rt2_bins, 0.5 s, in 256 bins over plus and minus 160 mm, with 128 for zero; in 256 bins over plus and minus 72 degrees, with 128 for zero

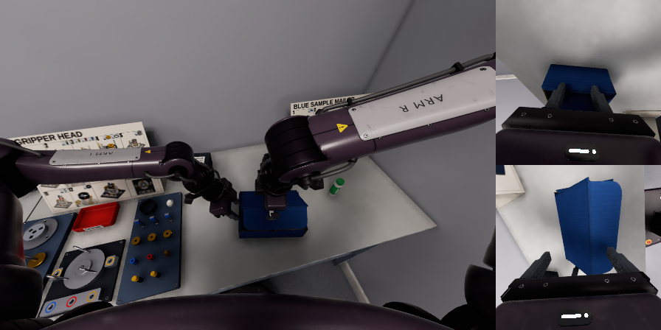R 384 -61 193, 28 1 -96, -96 -2 -28, 110. L 395 41 84, 1 -43 -90, 100 2 0, 50. Base. Head 0 49. Camera 131 1 624, 66 0 -75, 0 -100 0

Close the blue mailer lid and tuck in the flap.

0 100 127 116 128 122 128 1 128 128 128 128 128 128 139 128 128 128 128 128
